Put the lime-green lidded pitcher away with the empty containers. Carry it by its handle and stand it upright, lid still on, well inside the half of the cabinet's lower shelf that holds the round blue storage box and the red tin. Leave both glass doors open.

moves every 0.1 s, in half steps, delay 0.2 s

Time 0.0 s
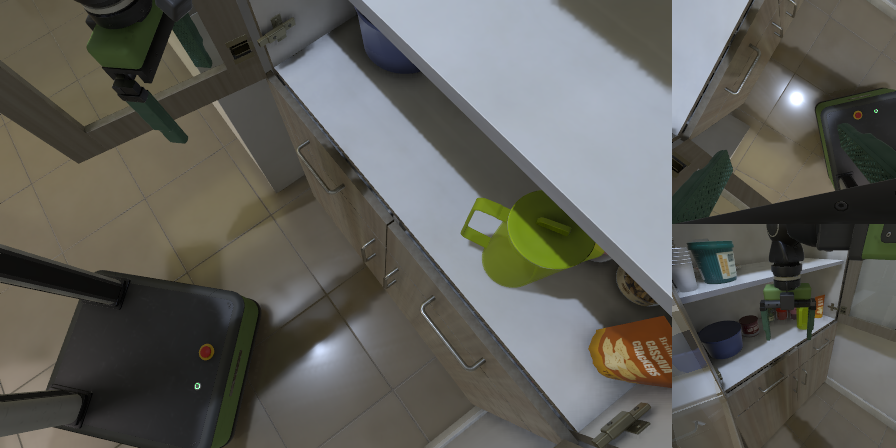C570 R443611334500600500483500401110e423543319

hold
R500502500
R500508500
R500518500e500518500
R500528500e500528500
R500538500e500538500
R500548500e500546500
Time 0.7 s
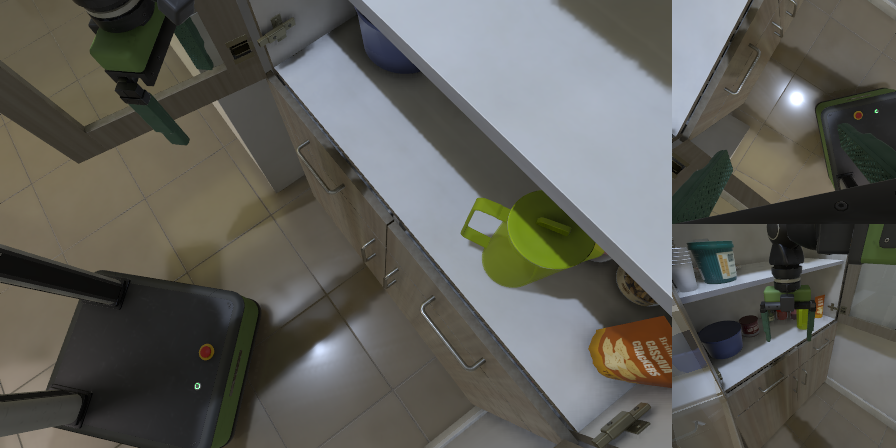C570 R443612334500600500483500401110e423545319

R500556500e500554500
R500566500e500556500
R500572500e500558500
R500572500e500558500
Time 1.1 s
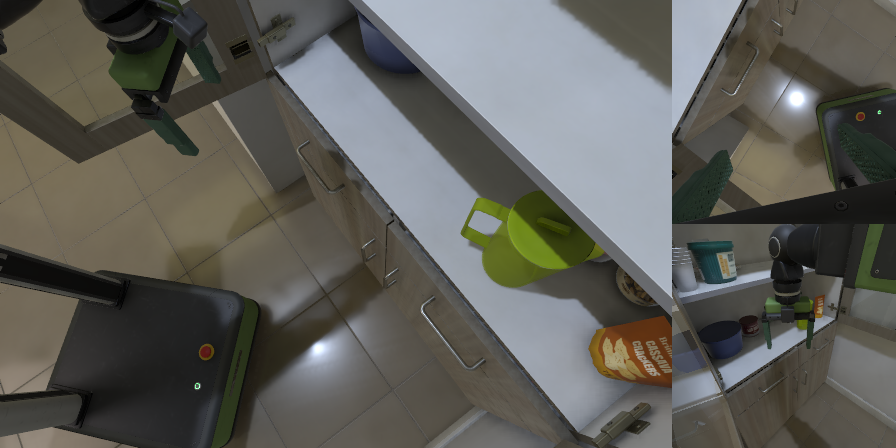C570 R443620334500600500483500401110e423552319

R500570500e500558500
R500572500e500558500
R500570500e500558500
R500570500e500558500
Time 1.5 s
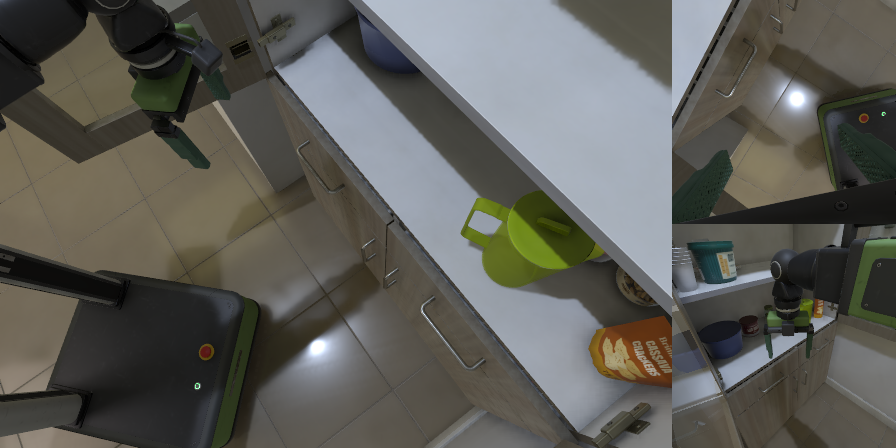C570 R443630334500600500483500401110e423562319

R500570500e500558500
R500570500e500558500
R501570502e500558500
R501570502e501558502
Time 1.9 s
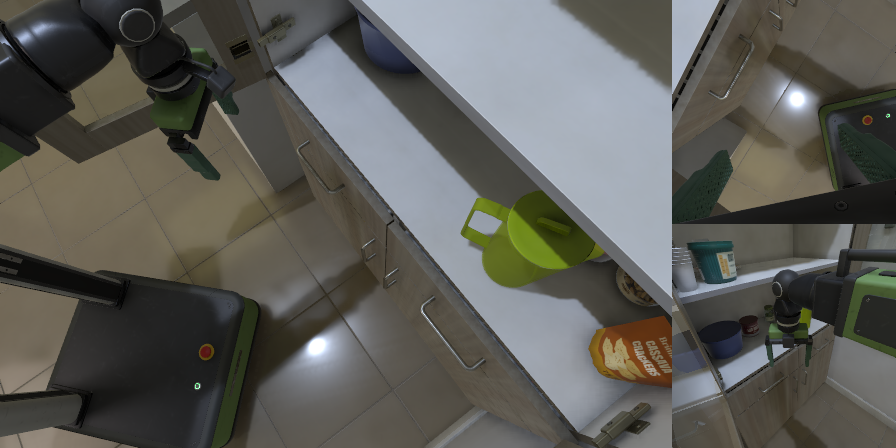C570 R443640334500600500483500401110e423572319

R502570499e500558500
R502570499e500558500
R500570500e500558500
R500570500e500558500
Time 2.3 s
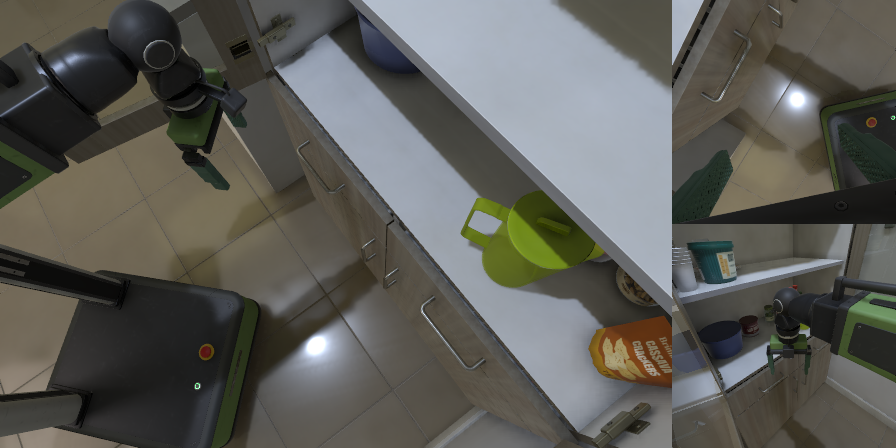C570 R443650335500600500483500401110e423582320

R500572500e500558500
R500570500e500558500
R500572500e500558500
R500572500e500558500
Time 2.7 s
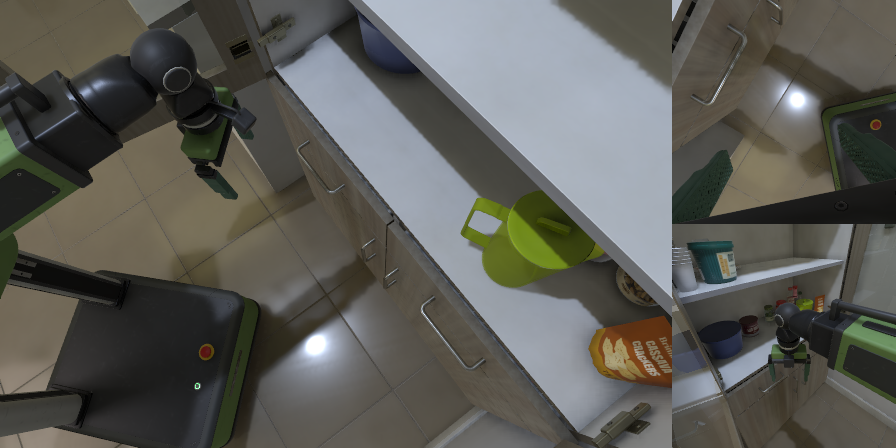C570 R443660335500600500483500401110e423592319

R500570500e500558500
R500570500e500558500
R500570500e500558500
R500570500e500558500
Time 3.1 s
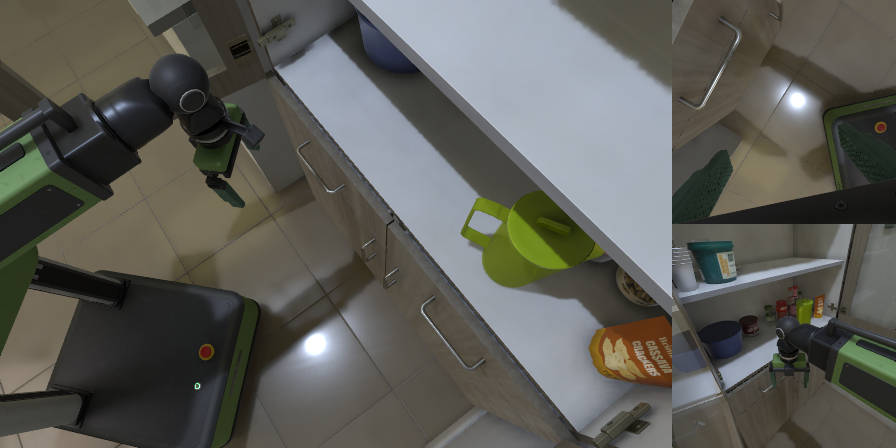C570 R443670335500600500483500401110e423602319

R500568500e500558500
R500562500e500558500
R500552500e500552500
R500538500e500538500
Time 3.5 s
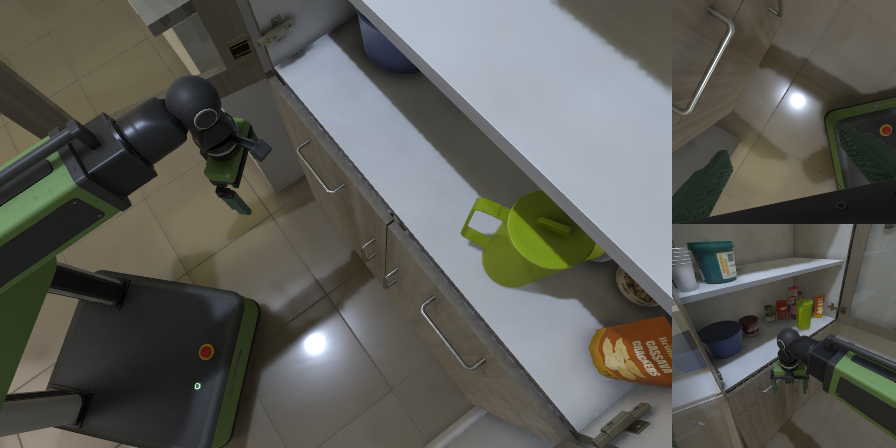C570 R443680335500600500483500401110e423612319

R500522500e500524500
hold
hold
hold
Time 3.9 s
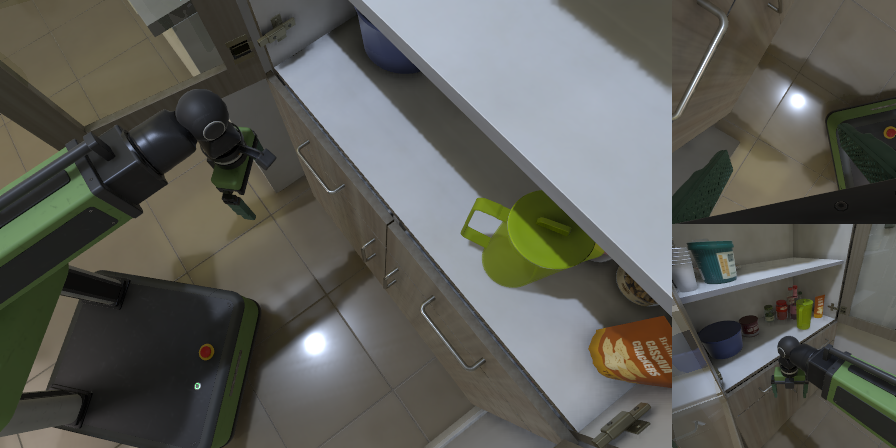C570 R443686335500600500483500401110e423619319

R533500475505488491490
R568498451510478478480
R592494436515470472500
R599490435516466469486
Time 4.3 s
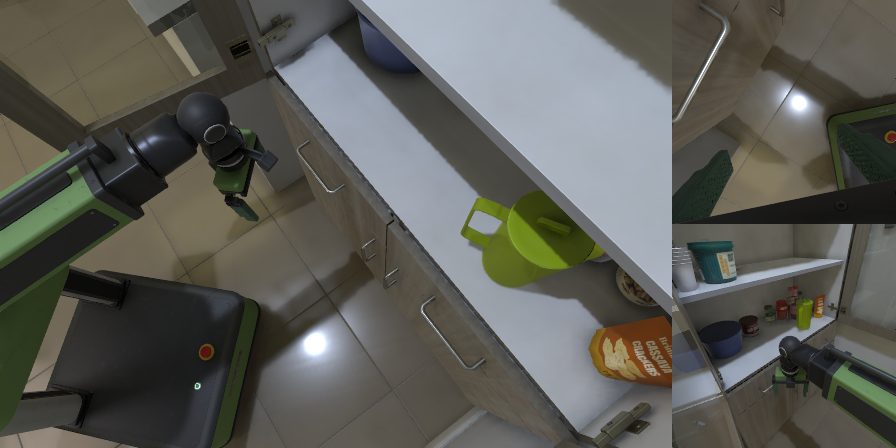C570 R446687333503600501487502401102e423620318

R602484441514464467500
R602480444516464466490
R602476451515466464500
R601472455516466466490
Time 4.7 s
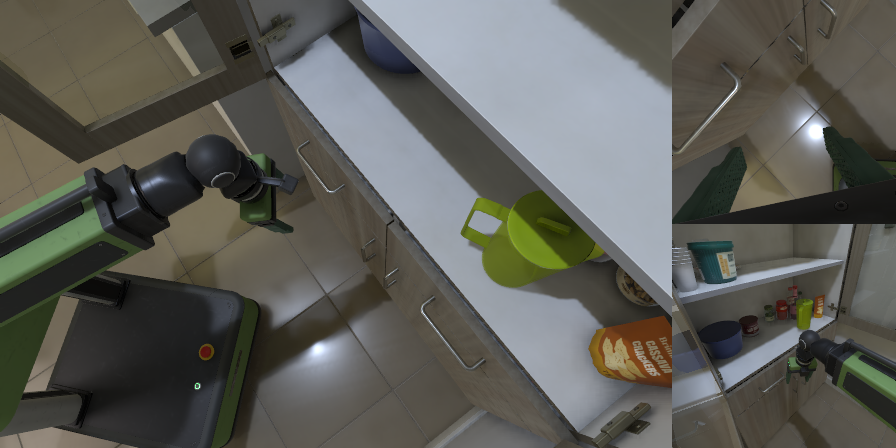C570 R462685322518597513507512401074e427620304

R602468459516466466500
R600464461516466466490
R600460463516466466500
R600456463516466466491
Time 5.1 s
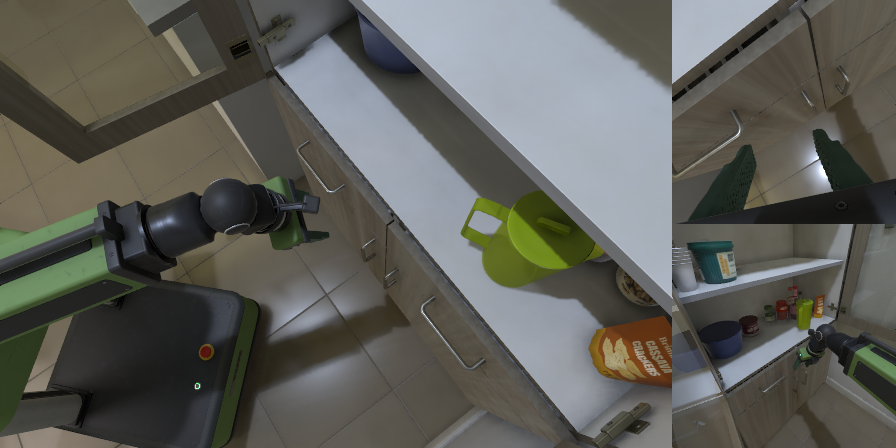C570 R479681315532591527530517406054e433620290

R599454462516466466500
R597450460516466466493
R596448459516466466500
R595446457516466466500
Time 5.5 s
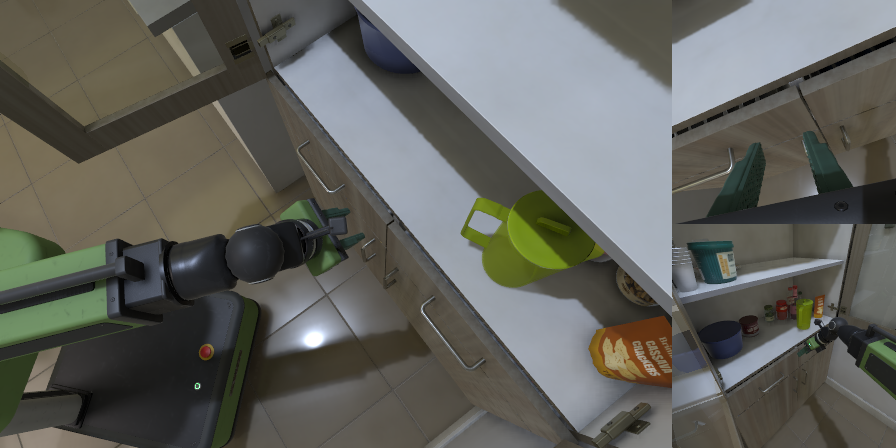C570 R495674309541581543551518416035e442620277

R592442451516466466500
R592440444516466466500
R589438438516466466500
R588438431516466466500
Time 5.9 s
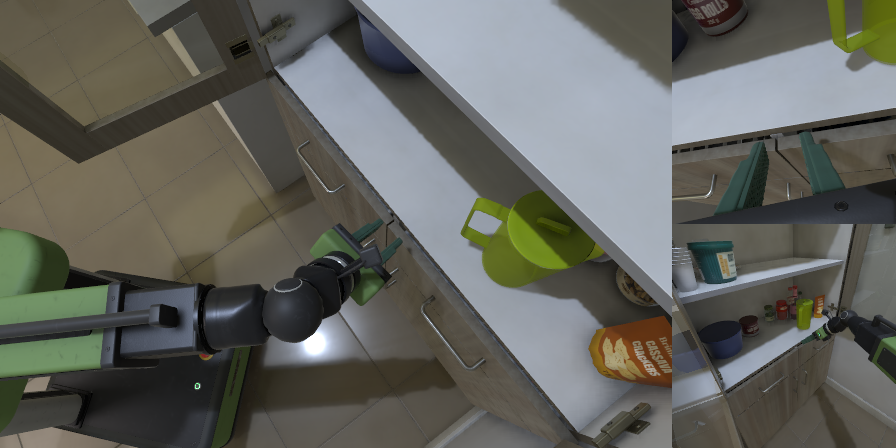C570 R511665301545568558570513430034e454620262

R585438424517466467500
R577442420516468469500
R552458441512476477500
R527476467
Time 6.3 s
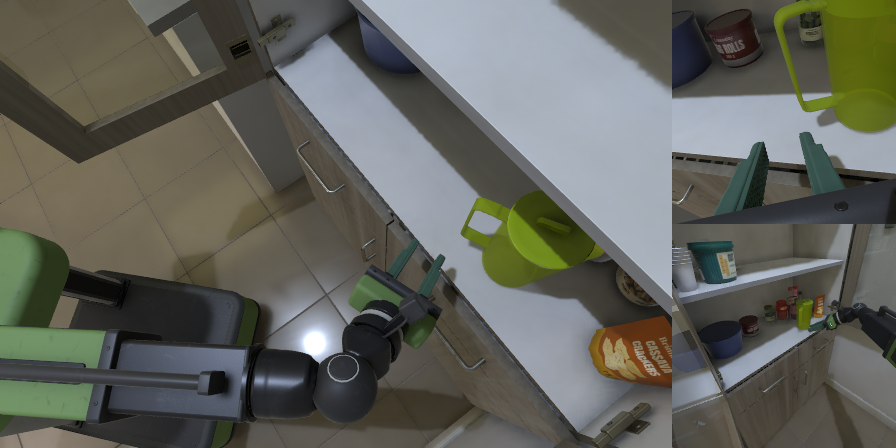C570 R526655290543553573584505446034e469620245

hold
R502496499
hold
hold
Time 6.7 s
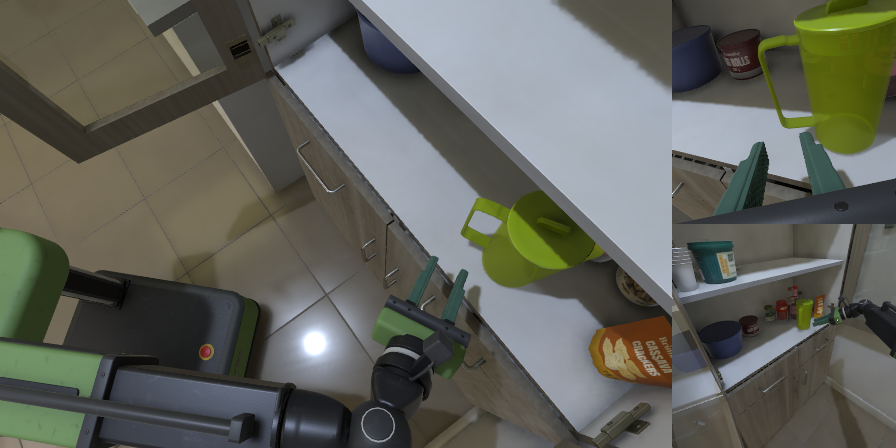C570 R531651284541547578589500454034e478620234

R513500525
R528500549500498500500
R542500572500496500500
R547500581
R543500579
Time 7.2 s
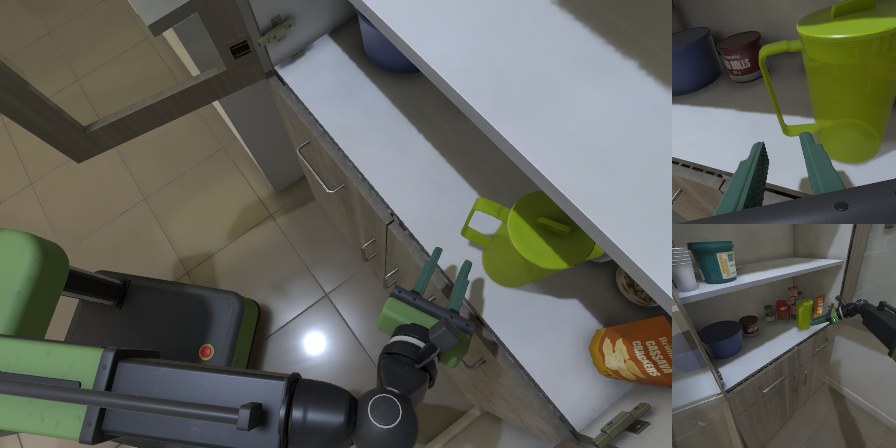C570 R533651289541547578589500454034e480620237

R538500573
R529498557
R522498542
R513498525
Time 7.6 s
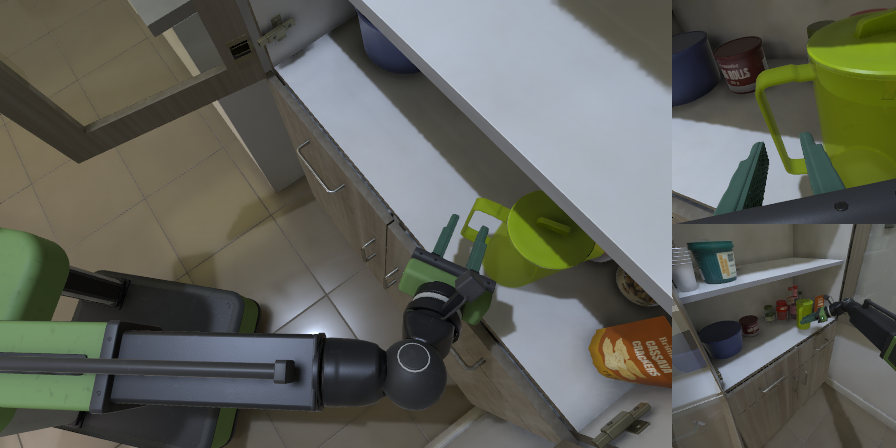C570 R540651301540547579589500455034e488620248

hold
hold
R500500500500500500466
hold
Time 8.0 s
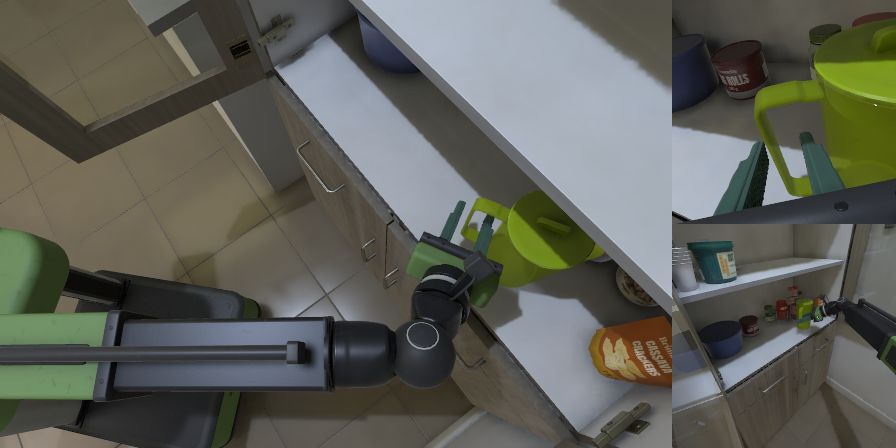C570 R543651306540547579589500455034e491620252

hold
R500500500
hold
hold
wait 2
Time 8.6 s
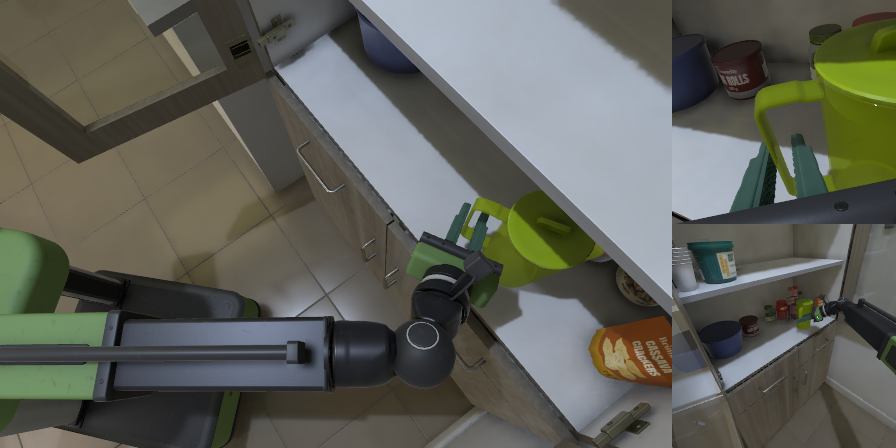C570 R543651306540547579589500455010e491620252

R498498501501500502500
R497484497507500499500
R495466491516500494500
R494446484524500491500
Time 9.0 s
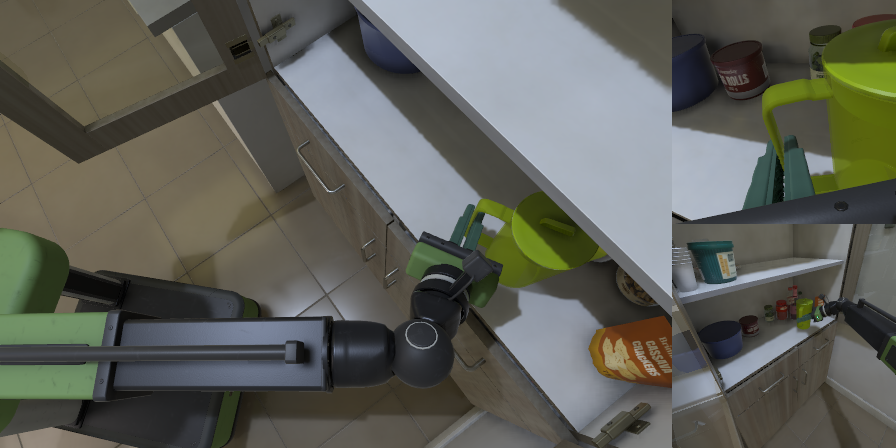C570 R543651306540547579589499455004e491620252

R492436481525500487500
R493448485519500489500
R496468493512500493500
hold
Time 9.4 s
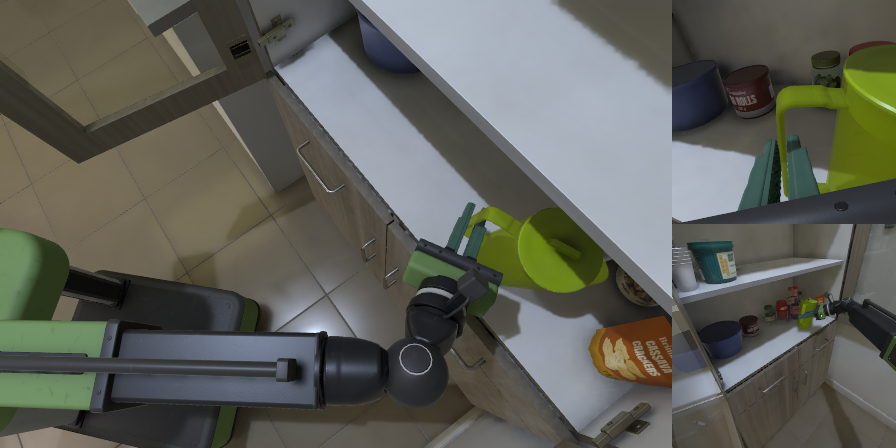C570 R541643303542535584589500455010e489620248

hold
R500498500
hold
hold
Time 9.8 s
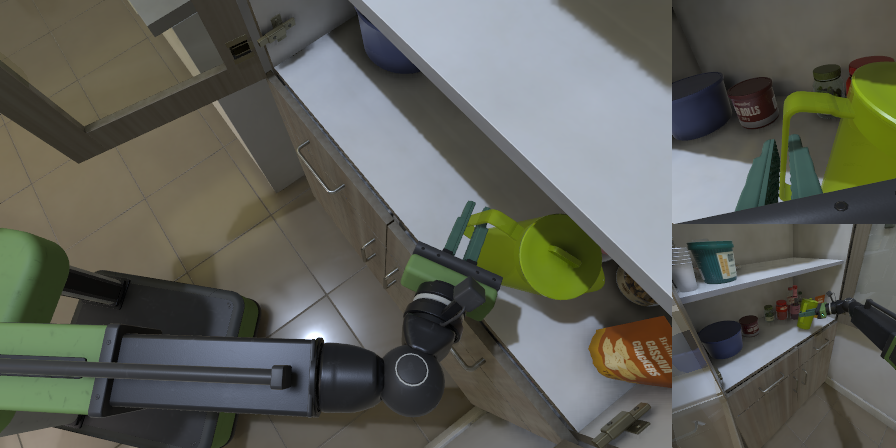C570 R541640303543531585589500455012e487620246

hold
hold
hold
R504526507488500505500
